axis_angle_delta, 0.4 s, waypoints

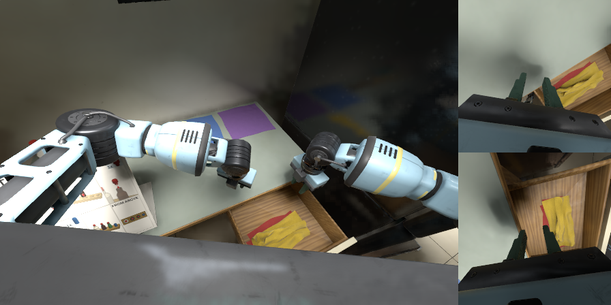R 452 -220 858, 1 0 -100, -88 -48 -1, 34. L 433 7 880, 23 -2 -97, -31 -95 -6, 34. Base. Head 5 50. Camera 130 7 1406, 64 6 -77, 9 -100 0

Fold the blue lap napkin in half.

right position: 2.9 1.7 1.8
left position: 4.9 3.3 0.9; rotation: -0.13 -0.35 0.93 15.3
